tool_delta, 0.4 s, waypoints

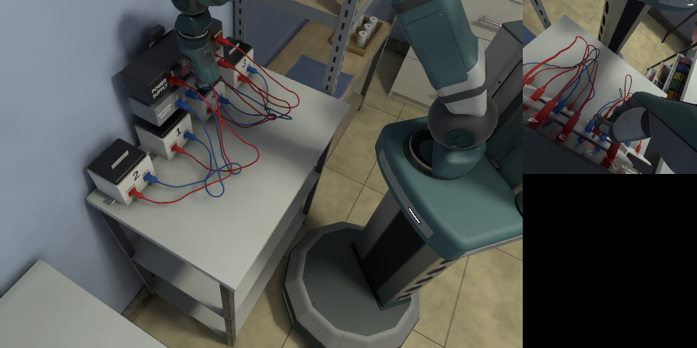R -136 601 683, -50 78 39, 60 63 -50, 0, tips 44 53 114, 20 46 120, 6 40 64. Base. Camera 841, 4 82 56, 100 -5 0

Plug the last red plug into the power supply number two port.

R498490507500499499500t482503502i500494497m500500500
